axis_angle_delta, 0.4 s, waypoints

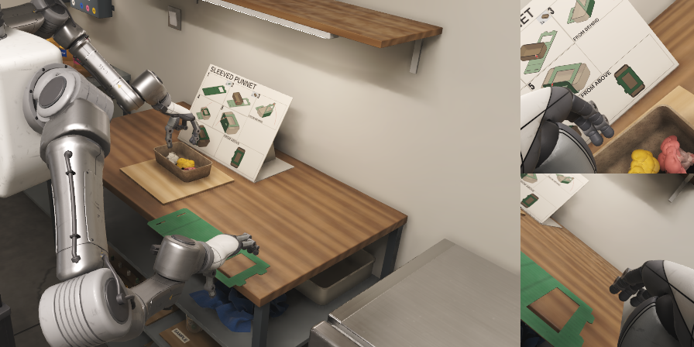R 319 -403 73, 40 -2 -91, 91 -6 40, 104, tips 8 -18 128, 25 121 130, 7 121 131, -11 122 127. L 721 97 107, 0 0 -100, -94 33 0, 65, tips 12 -10 134, 26 -91 135, 7 -91 135, -11 -44 71. Base. Camera -560 -1036 903, 74 48 -47, 57 -82 6

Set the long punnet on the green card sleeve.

right position: 0.0 0.0 0.0; thumb: 0.0 0.0 0.0; index: 0.0 0.0 0.0; middle: 0.0 -0.1 0.0
left position: -0.2 -0.8 0.1; rotation: -0.01 0.02 1.00 4.3; gripper: 6.6; thumb: 0.0 0.0 0.0; index: 0.0 0.0 0.0; middle: 0.0 0.0 0.0; ring: 0.0 0.0 0.0
base: 0.0 0.0 0.0
